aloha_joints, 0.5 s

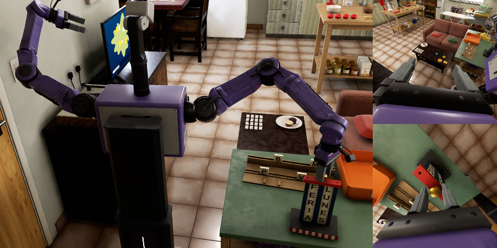R joints 144 52 -116 90 83 -85 -168, -95 -697 265, 0 1 -100, -74 67 0, 36. L joints 148 71 70 70 117 110 -90, 480 378 652, 37 -82 -43, -93 -34 -13, 94. Torso joints 819. Base. Camera -1214 -348 1148, 85 12 -52, 12 -99 -3
[2.575, 1.232, 1.216, 1.222, 2.034, 1.921, -1.579, 1.00, 2.512, 0.911, -2.017, 1.579, 1.444, -1.475, -2.933, 0.39, 0.819, 0.000, 0.000, 0.000]

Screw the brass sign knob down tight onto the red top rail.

[2.575, 1.232, 1.216, 1.222, 2.034, 1.922, -1.580, 1.00, 2.513, 0.909, -2.018, 1.586, 1.451, -1.469, -2.891, 0.27, 0.819, 0.000, 0.000, 0.000]
